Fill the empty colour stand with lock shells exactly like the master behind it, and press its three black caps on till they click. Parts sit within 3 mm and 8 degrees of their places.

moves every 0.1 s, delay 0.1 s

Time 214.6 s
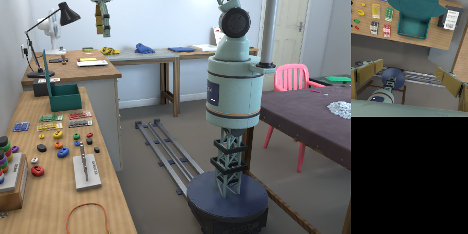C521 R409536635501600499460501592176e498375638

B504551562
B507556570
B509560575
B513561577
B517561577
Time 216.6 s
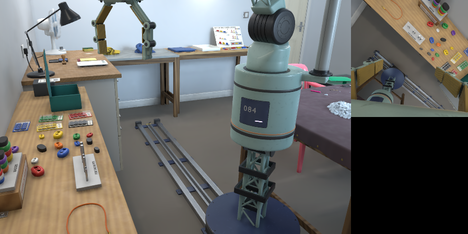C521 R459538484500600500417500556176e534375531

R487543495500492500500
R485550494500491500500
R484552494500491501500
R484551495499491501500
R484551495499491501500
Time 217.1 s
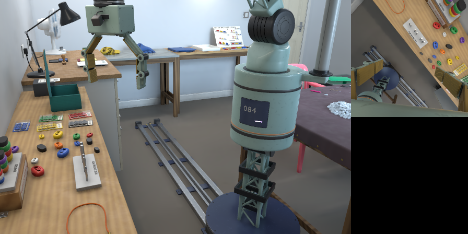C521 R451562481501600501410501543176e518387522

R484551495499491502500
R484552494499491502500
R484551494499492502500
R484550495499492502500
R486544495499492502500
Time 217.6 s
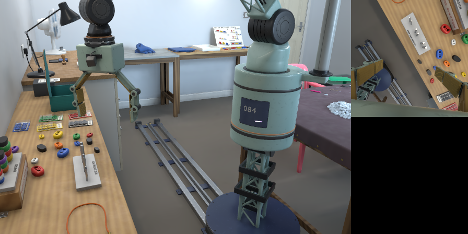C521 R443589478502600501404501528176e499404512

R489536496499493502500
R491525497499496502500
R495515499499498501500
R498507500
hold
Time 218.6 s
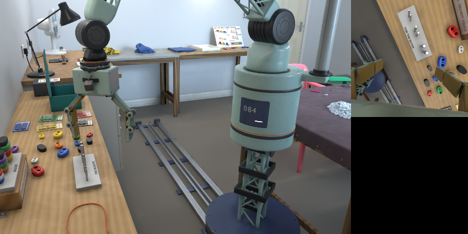C521 R438604477500600500402500519176e489417507

hold
hold
R493495505500498500500
R484490511500497500460
R471489521500495500460
R460492529500494500460
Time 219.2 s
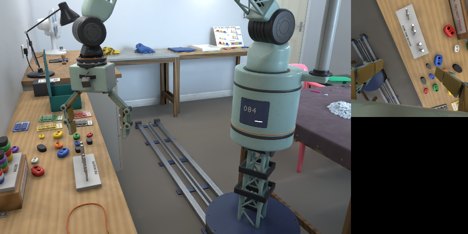C521 R434601480500600500401500516176e488416509

R454494534500493500500
R452495535500492501460
R452496534501492502460
R452497534501492502460
R453497534501492502460
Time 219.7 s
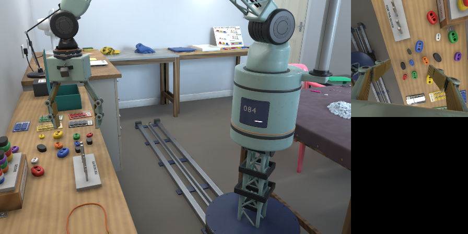C521 R409598498501600500400501501136e478420523

R453497534500493502460
R457502531501494501500
R464505526501494502460
R477508517501496502460
R488509509500498502460
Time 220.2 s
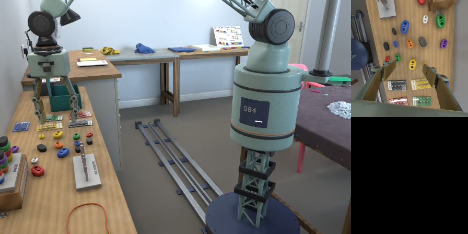C521 R388599513502600500401502489093e467429535

R496507502501499502470
R499503500501500502500
hold
hold
hold
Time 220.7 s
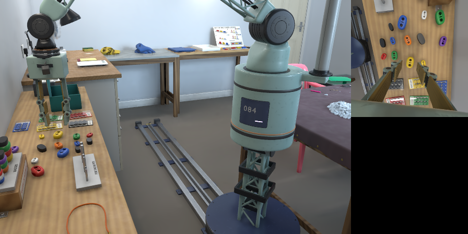C521 R386601515500600500401500488056e466432536

hold
hold
R499508500500500500492
R497516500
R497524500500501500500
R499525500
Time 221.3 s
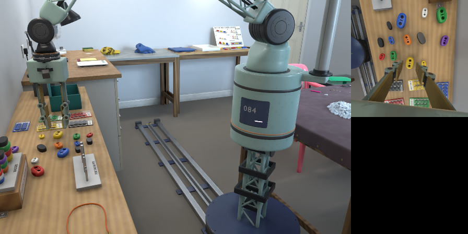C521 R385605515500600500401500488048e464434535

R501520500
R500513500
R500505500
hold
hold
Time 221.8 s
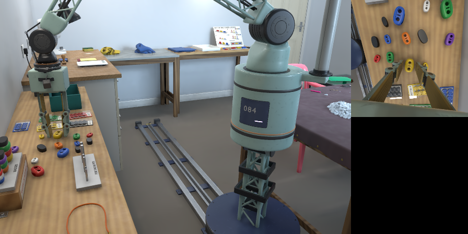C521 R385613515500600500401500489048e461440535

R500499500500500500477
hold
hold
hold
hold
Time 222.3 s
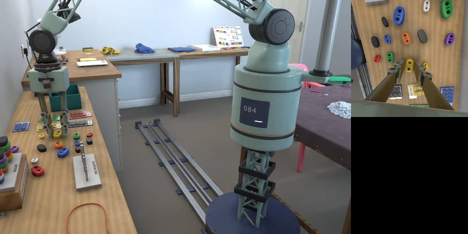C521 R385613515500600500401500489033e461440535

hold
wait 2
R502491498
R504481495
R512470484500498500500
R520467472500496500500
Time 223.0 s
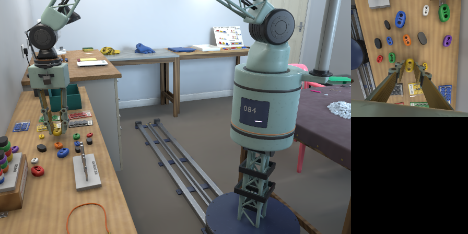C521 R386607513500600500401500489033e463437534

R529471463500495499500
R532477459500495499500
R533483456500494499500
R534484456500494498500
R533483456500494498500
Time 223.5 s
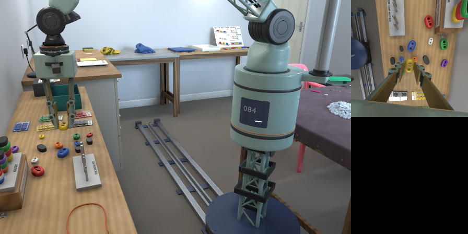C521 R402594493498600500402498479033e475423524

R533484457499494498500
R533484456499494499500
R533487457499494499500
R529495461500494499500
R525503468500495498500
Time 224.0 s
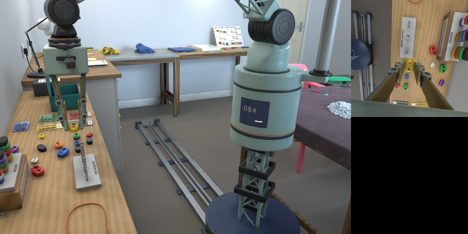C521 R419587470498600500405499469033e489415510

R515511480
R507512492
R501508498
hold
hold
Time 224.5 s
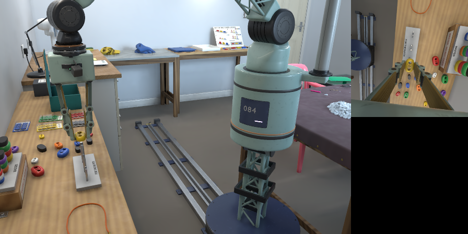C521 R425591463500600500406500466033e491417504

hold
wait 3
R501505500500499500500
R501511500
R501513500
R500512500
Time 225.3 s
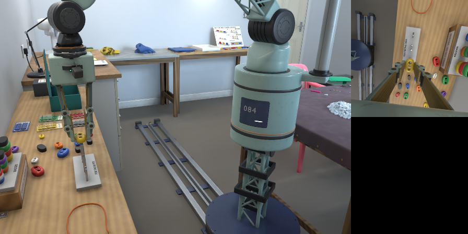C521 R425593463500600500406500465033e490418503

R500514500
R500519500
R500525500
R500529500
R500526500499500501500
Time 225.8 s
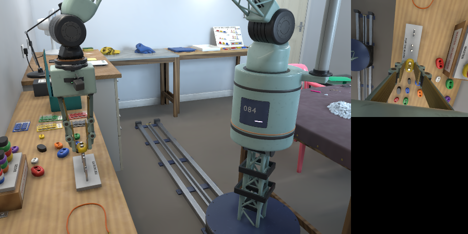C521 R425602463500600500406501465033e486424501

R500516500499500501511
R500506500
R500502500
hold
hold
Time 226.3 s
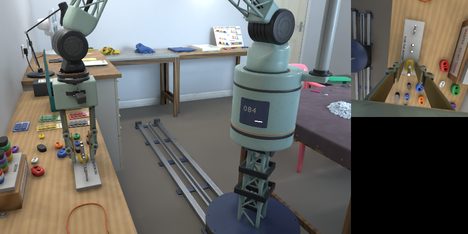C521 R425610463500600500406500465044e483429499

hold
R500491500
R500479500
R500462500
R499451500501501499500
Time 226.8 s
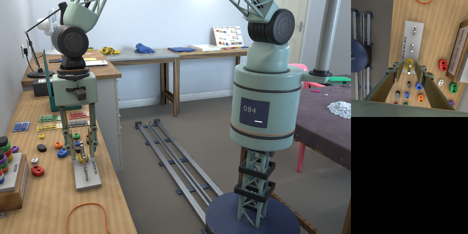C521 R425606463499600499406499465044e485426500

R495447498501505499500
R491452495500512499521
R483470491500524499500
R475487487500534499500
R470502485501539499500
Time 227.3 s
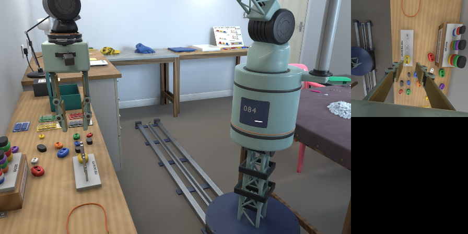C521 R421582461499600499402499483053e493414505

R470508485500540499500
R471511485500540501500
R471514486500539501500
R472517485499539501500
R471521486499539501500
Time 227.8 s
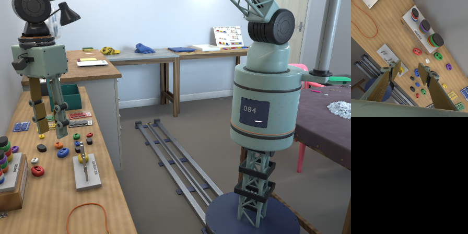C521 R406585453501600501415501552065e484427501

R475528488499534502500
R480532490500527502500
R488527494499516502500
R494518497499507502500
R499508500
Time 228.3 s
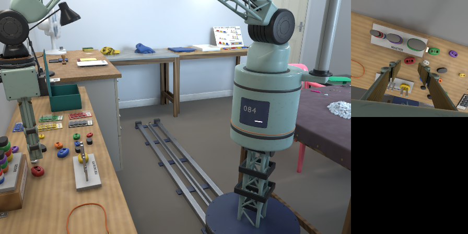C521 R395598447502600501454500589065e475444496

hold
hold
hold
R500509500
R500518500
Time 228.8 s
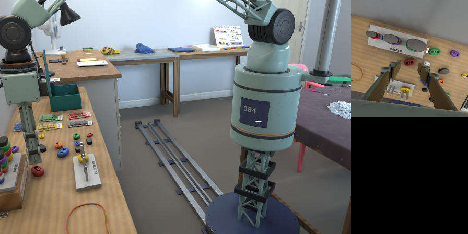C521 R394600447500600500455500590065e475444496

R500526500
R500527500
R500521500
R500515500
hold
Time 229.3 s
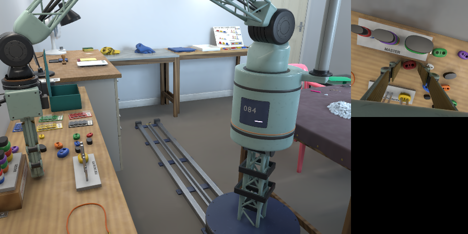C521 R394612447500600500455500589065e472451494

hold
R500500500
R500500500500500500477
hold
hold
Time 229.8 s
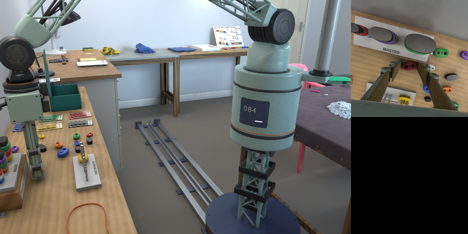C521 R394613447500600500455500589065e471452494

hold
hold
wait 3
R502492501
R505482503500502500500
R513468507500505500500
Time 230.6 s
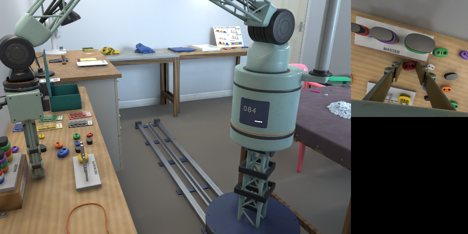C521 R395611448500600500456500590051e472451494

R523461511500508500500
R533462516500511499500
R539466519500514498500
R542472521501515498500
R542476521502515497500
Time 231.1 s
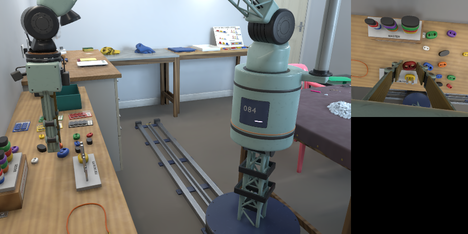C521 R410593455498600498474501596051e483429500

R538490519502513497500
R530505515501510497500
R518513508501506498500
R507512503
R501508500
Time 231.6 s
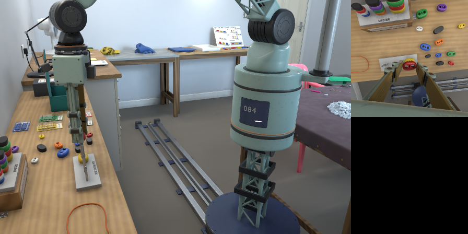C521 R425592463499600499492501600051e491417504

hold
hold
R501504501
R501508501500501500500
R500510500
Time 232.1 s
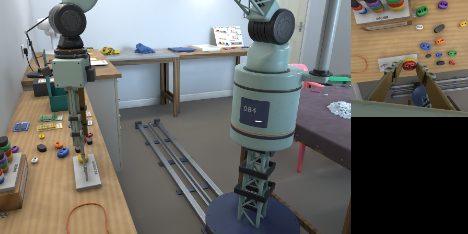C521 R425594463500600500492500600051e490419503

R500511500
R500518500
R500523500
R500522500
R500515500500500500510
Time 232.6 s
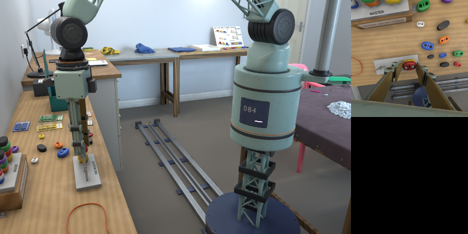C521 R425603463500600500492500600051e486424501

R500506500500500500508
hold
hold
hold
hold
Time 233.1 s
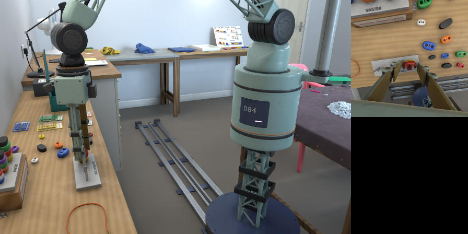C521 R425606463500600500492500600059e485426500

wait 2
R500492500
R498482500500501501500
R489471500500506502500
R479468500500511503500
R471475500500515503500
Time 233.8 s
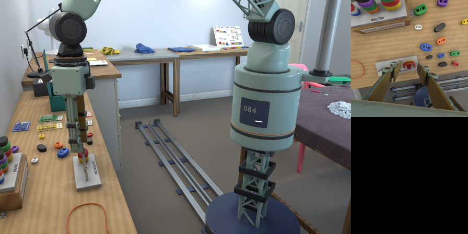C521 R422597462498600500498500600059e487422502

R468483499500517504489
R466491499501518505500
R466495500501518506500
R466497500501518506500
R467498500502518505500
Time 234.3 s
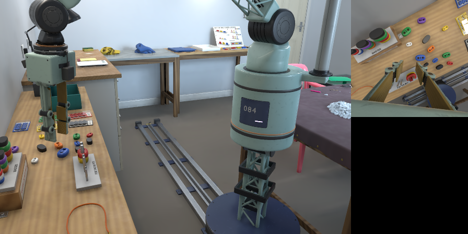C521 R405590462491600502529500596048e486422504

R467498500502518505500
R467497500503518506500
R466497501503518506500
R466498500503518506500
R467501500503518506500
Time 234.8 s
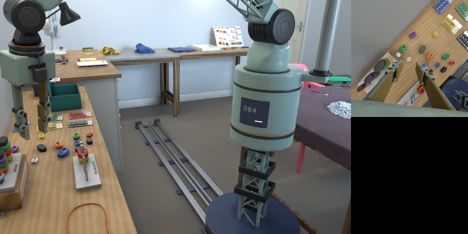C521 R388588462486598511559500581048e480431501

R467505500504517505500
R468514500504517505500
R470523500504516505500
R480531500503510504500
R491534499
